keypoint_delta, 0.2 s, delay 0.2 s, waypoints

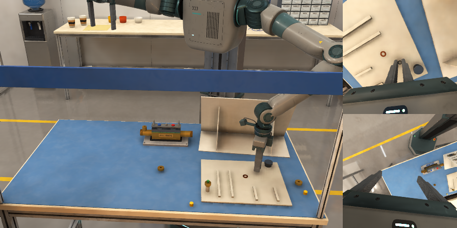R -339 370 1704, 0 100 0, 83 0 -55, 128. L 364 859 1192, 0 100 0, 41 0 91, 15. Base. Camera 889, 0 45 89, 100 0 0

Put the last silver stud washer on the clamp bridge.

R500500501500500499500500499 L496496500498499498502499507 B500501499
